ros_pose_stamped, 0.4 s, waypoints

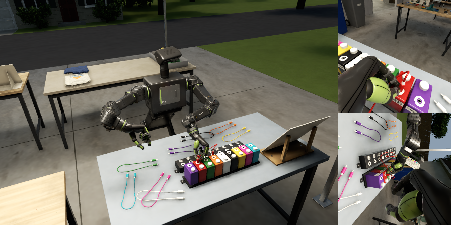R 614 -347 256, 64 25 -72, -37 93 0, 12, tips 15 28 124, 15 66 125, 7 43 74, -10 40 66, -22 39 59. L 677 -79 118, 47 -47 -75, -70 -71 0, 0, tips 12 -41 123, 17 -52 125, 7 -43 71, -10 -41 64, -21 -39 57. Base. Camera 1495 -567 935, -81 32 -49, 39 92 -4
right_pose: {position: {x: 0.6135, y: -0.3469, z: 0.2558}, orientation: {x: -0.173, y: 0.912, z: 0.070, w: 0.365}}
right_gripper: {position: 0.0122}
right_thumb: {thumb_x: 0.0154, thumb_y: 0.0276, thumb_z: 0.1242}
right_index: {index_x: 0.0153, index_y: 0.0665, index_z: 0.1254}
right_middle: {middle_x: 0.0066, middle_y: 0.0431, middle_z: 0.0736}
right_ring: {ring_x: -0.0102, ring_y: 0.0402, ring_z: 0.0659}
right_little: {little_x: -0.0218, little_y: 0.0385, little_z: 0.0591}
left_pose: {position: {x: 0.6774, y: -0.0791, z: 0.1185}, orientation: {x: 0.865, y: -0.355, z: 0.328, w: 0.136}}
left_gripper: {position: 0.0000}
left_thumb: {thumb_x: 0.0124, thumb_y: -0.0409, thumb_z: 0.1231}
left_index: {index_x: 0.0166, index_y: -0.0520, index_z: 0.1247}
left_middle: {middle_x: 0.0066, middle_y: -0.0432, middle_z: 0.0714}
left_ring: {ring_x: -0.0098, ring_y: -0.0406, ring_z: 0.0636}
left_little: {little_x: -0.0211, little_y: -0.0393, little_z: 0.0575}
base: {forward: 0.0000, left: 0.0000, turn_left: 0.000}

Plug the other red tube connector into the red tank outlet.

right_pose: {position: {x: 0.6136, y: -0.3473, z: 0.2555}, orientation: {x: -0.174, y: 0.912, z: 0.070, w: 0.365}}
right_gripper: {position: 0.0115}
right_thumb: {thumb_x: 0.0155, thumb_y: 0.0277, thumb_z: 0.1242}
right_index: {index_x: 0.0151, index_y: 0.0661, index_z: 0.1250}
right_middle: {middle_x: 0.0066, middle_y: 0.0432, middle_z: 0.0738}
right_ring: {ring_x: -0.0103, ring_y: 0.0401, ring_z: 0.0659}
right_little: {little_x: -0.0213, little_y: 0.0389, little_z: 0.0583}
left_pose: {position: {x: 0.6778, y: -0.0838, z: 0.1192}, orientation: {x: 0.863, y: -0.356, z: 0.330, w: 0.138}}
left_gripper: {position: 0.0022}
left_thumb: {thumb_x: 0.0153, thumb_y: -0.0321, thumb_z: 0.1240}
left_index: {index_x: 0.0155, index_y: -0.0609, index_z: 0.1249}
left_middle: {middle_x: 0.0066, middle_y: -0.0432, middle_z: 0.0741}
left_ring: {ring_x: -0.0097, ring_y: -0.0406, ring_z: 0.0656}
left_little: {little_x: -0.0208, little_y: -0.0393, little_z: 0.0583}
base: {forward: 0.0000, left: -0.0001, turn_left: 0.000}
